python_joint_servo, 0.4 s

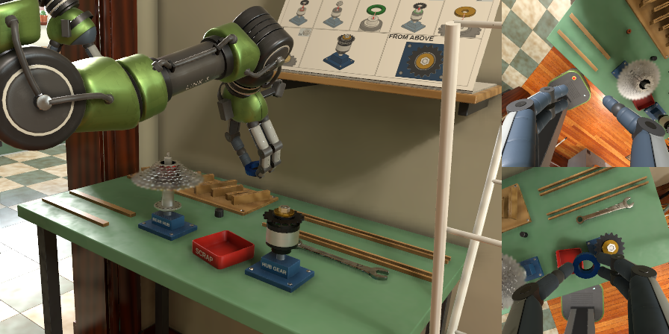R joints -7 8 98 39 -86 92, 571 -89 194, 30 3 -95, 5 -100 -1, 33, tips 0 -25 145, 12 24 146, -12 25 146. L joints 17 -15 140 30 -96 140, 372 253 285, 0 1 -100, 83 -56 0, 50, tips 0 34 145, 12 -33 147, -12 -33 146. Torso joints 822. Base. Camera 50 -757 435, 58 76 -28, 80 -60 5
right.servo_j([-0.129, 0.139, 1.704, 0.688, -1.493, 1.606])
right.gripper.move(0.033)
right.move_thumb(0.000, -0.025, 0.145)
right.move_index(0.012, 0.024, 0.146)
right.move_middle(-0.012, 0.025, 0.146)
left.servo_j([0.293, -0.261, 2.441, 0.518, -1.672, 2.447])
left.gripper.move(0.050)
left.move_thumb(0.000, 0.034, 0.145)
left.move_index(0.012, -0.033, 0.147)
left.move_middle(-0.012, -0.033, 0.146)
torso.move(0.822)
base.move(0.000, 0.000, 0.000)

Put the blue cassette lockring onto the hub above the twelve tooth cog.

right.servo_j([-0.346, 0.261, 1.571, 0.693, -1.635, 1.536])
right.gripper.move(0.018)
right.move_thumb(0.000, -0.016, 0.142)
right.move_index(0.012, 0.017, 0.144)
right.move_middle(-0.012, 0.017, 0.144)
left.servo_j([0.294, -0.261, 2.442, 0.518, -1.672, 2.446])
left.gripper.move(0.051)
left.move_index(0.012, -0.034, 0.147)
left.move_middle(-0.012, -0.034, 0.146)
